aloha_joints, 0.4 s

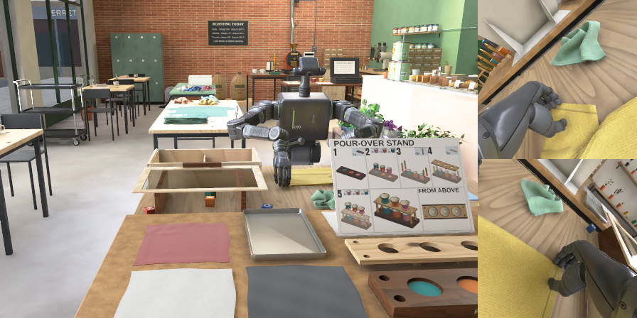R joints 88 34 -77 77 -127 64 -136, 687 -184 816, 3 1 -100, 100 4 3, 31, tips 14 24 124, 21 69 125, 4 70 125, -12 70 122, -28 73 109. L joints 91 16 -80 56 51 -64 48, 735 104 816, 3 -1 -100, -100 -4 -3, 31, tips 15 -24 124, 21 -70 125, 4 -70 125, -12 -71 121, -28 -73 109. Torso joints 176. Base. Camera 2424 -431 1391, -97 2 -26, 2 100 0
[1.596, 0.276, -1.393, 0.982, 0.895, -1.112, 0.843, 0.32, 0.015, -0.024, 0.124, 0.021, -0.070, 0.125, 0.004, -0.070, 0.125, -0.012, -0.071, 0.121, -0.028, -0.073, 0.109, 1.533, 0.591, -1.337, 1.343, -2.217, 1.123, -2.369, 0.32, 0.014, 0.024, 0.124, 0.021, 0.069, 0.125, 0.004, 0.070, 0.125, -0.012, 0.070, 0.122, -0.028, 0.073, 0.109, 0.176, 0.000, 0.000, 0.000]

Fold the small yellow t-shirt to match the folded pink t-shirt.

[1.591, 0.276, -1.395, 0.980, 0.892, -1.105, 0.844, 0.19, 0.015, -0.030, 0.124, 0.021, -0.063, 0.125, 0.004, -0.061, 0.125, -0.012, -0.062, 0.121, -0.027, -0.064, 0.109, 1.528, 0.591, -1.340, 1.342, -2.224, 1.117, -2.366, 0.18, 0.015, 0.031, 0.124, 0.021, 0.062, 0.125, 0.004, 0.061, 0.125, -0.012, 0.061, 0.122, -0.027, 0.064, 0.109, 0.176, 0.000, 0.000, 0.000]
